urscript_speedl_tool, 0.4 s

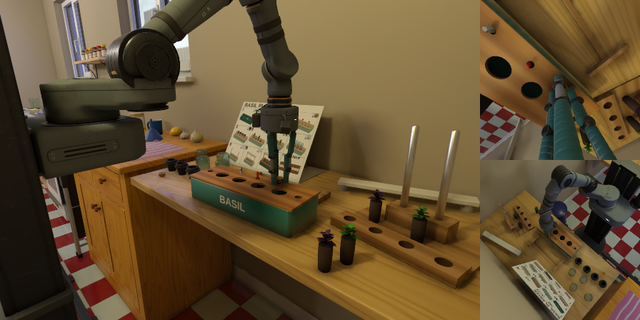R 103 271 741, 0 100 1, 71 -1 70, 25. Base. Camera 370, -1 28 96, 100 2 0

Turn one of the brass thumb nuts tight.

speedl(in_tool([0.000, -0.001, 0.001, -0.01, 0.00, 1.84]), a=5)
rq_move(221)
set_base([0.000, 0.000, 0.000])
